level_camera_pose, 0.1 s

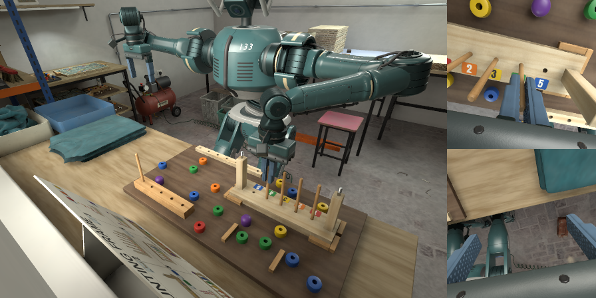R -330 249 970, 0 100 0, -79 0 61, 110. L 111 412 519, 0 100 -2, -79 1 61, 7. Base. Camera 530, -1 52 85, 100 3 0
R417562493500600500421500561110 L528603380500600498421501561007 B500500500

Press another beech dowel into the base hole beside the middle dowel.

R417562492500600500421500561110 L528604380500600500421500561000
